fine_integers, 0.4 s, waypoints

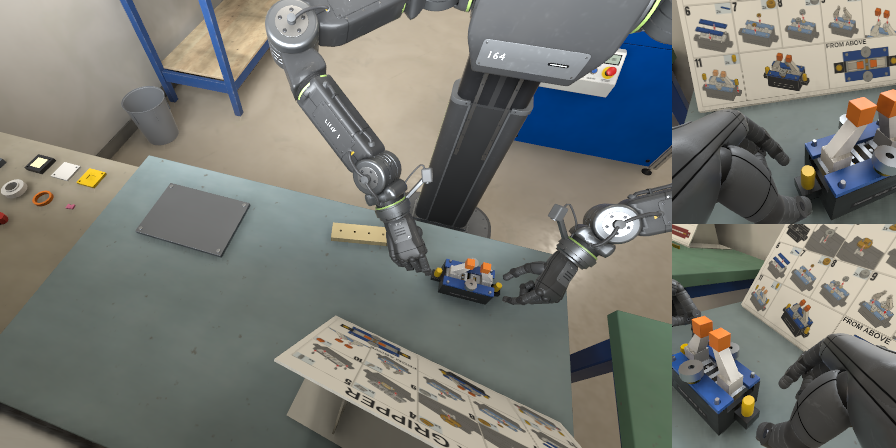R 511 -99 70, -9 49 -86, 94 32 9, 23, tips 12 15 104, 13 64 105, 5 37 62, -8 34 56, -18 33 50. L 506 68 41, 1 -58 -81, -100 -2 0, 21, tips 13 -16 105, 13 -63 105, 6 -36 59, -8 -34 53, -18 -33 49. Base. Camera 855 -166 677, -52 -18 -84, -30 95 -1
51080,-9851,6960,-15621,-22304,-5193,2261,1232,1498,10422,1283,6370,10540,514,3669,6207,-796,3396,5587,-1751,3299,5044,50561,6837,4092,18881,-18459,6107,2072,1295,-1618,10473,1259,-6274,10520,552,-3624,5913,-809,-3428,5329,-1808,-3324,4855,0,0,0

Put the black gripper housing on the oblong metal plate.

50826,-8731,4192,-16650,-18253,-7237,2268,1242,1486,10423,1277,6389,10463,520,3629,6160,-798,3397,5514,-1783,3300,4994,50458,7471,3870,17236,-16874,8068,2244,1298,-1482,10475,1256,-6363,10514,552,-3625,6275,-808,-3401,5553,-1784,-3316,4898,0,-4,0
